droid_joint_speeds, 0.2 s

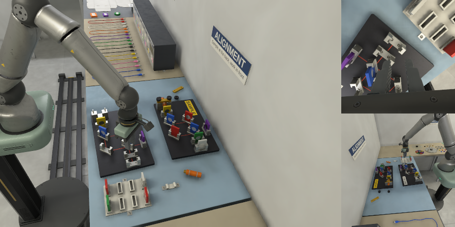R joints 22 27 -11 108 7 45 5, 457 -248 156, 0 0 -100, -66 -75 0, 22. Torso joints 576. Base. Camera 400 -857 869, 24 70 -67, 96 -27 7

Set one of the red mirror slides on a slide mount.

[0.14, 0.08, 0.09, -0.10, -0.04, 0.02, -0.38, 0.80, 0.000, 0.000, 0.000, 0.00]
